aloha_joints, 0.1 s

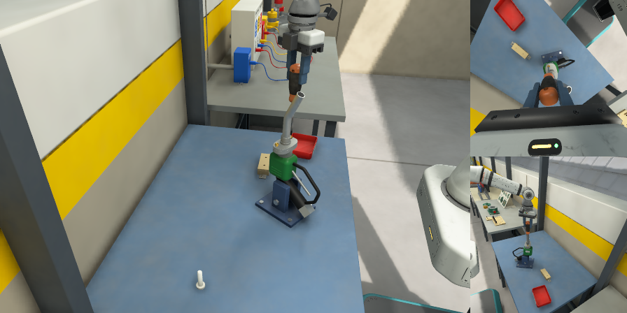R joints 10 12 100 0 69 119, 528 -86 402, 0 0 -100, -77 63 0, 33. Torso joints 511. Base. Camera 448 816 744, 22 -81 -55, -97 -26 0
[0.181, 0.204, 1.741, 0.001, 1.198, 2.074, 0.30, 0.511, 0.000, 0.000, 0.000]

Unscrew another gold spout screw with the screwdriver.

[0.173, 0.200, 1.749, -0.007, 1.189, 2.617, 0.21, 0.511, 0.000, 0.000, 0.000]
